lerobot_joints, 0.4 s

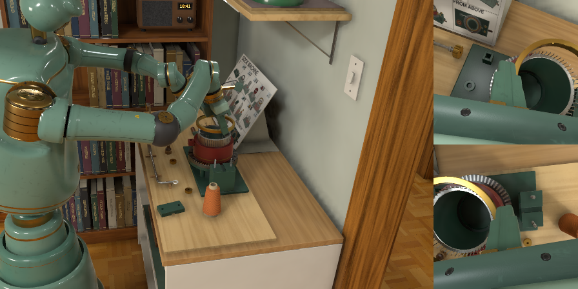R joints 86 1 -69 68 90 -113 -93, 614 25 212, 34 3 -94, 16 -99 3, 0. L joints 79 36 -75 113 69 -114 -64, 586 171 212, 68 15 -71, 19 -98 -2, 0. Torso joints 286. Base. Camera 282 -1269 882, 20 85 -48, 98 -20 6
{"right_j1.pos": 86.4, "right_j2.pos": 0.7, "right_j3.pos": -68.5, "right_j4.pos": 67.8, "right_j5.pos": 89.8, "right_j6.pos": -113.2, "right_j7.pos": -92.8, "right_grip.pos": 0, "left_j1.pos": 79.1, "left_j2.pos": 36.4, "left_j3.pos": -74.5, "left_j4.pos": 113.0, "left_j5.pos": 69.2, "left_j6.pos": -114.2, "left_j7.pos": -63.6, "left_grip.pos": 0, "t1.pos": 285.5, "forward.pos": 0.0, "left.pos": 0.0, "turn_left.pos": 0.0}

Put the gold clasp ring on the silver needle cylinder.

{"right_j1.pos": 86.6, "right_j2.pos": -0.9, "right_j3.pos": -68.1, "right_j4.pos": 66.0, "right_j5.pos": 89.1, "right_j6.pos": -111.6, "right_j7.pos": -94.4, "right_grip.pos": 0, "left_j1.pos": 79.2, "left_j2.pos": 36.8, "left_j3.pos": -74.1, "left_j4.pos": 113.0, "left_j5.pos": 69.3, "left_j6.pos": -113.5, "left_j7.pos": -63.8, "left_grip.pos": 0, "t1.pos": 285.6, "forward.pos": -0.1, "left.pos": 0.0, "turn_left.pos": 0.0}
